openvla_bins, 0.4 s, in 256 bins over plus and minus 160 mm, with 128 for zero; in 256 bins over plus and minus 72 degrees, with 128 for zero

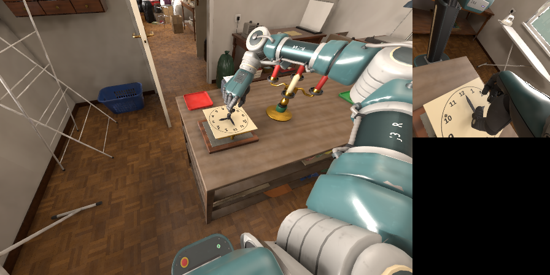R 115 -107 535, 1 64 76, -68 56 -47, 15, tips 17 26 106, 17 68 107, 6 44 74, -10 40 66, -21 39 60. Base. Head -20 50. Camera 1353, 0 -64 -77

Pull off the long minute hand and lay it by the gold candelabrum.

123 128 141 128 155 161 41 128 128 128 128 128 128 128 128 128 128 128 128 128 128 128 128 128 128 128 128
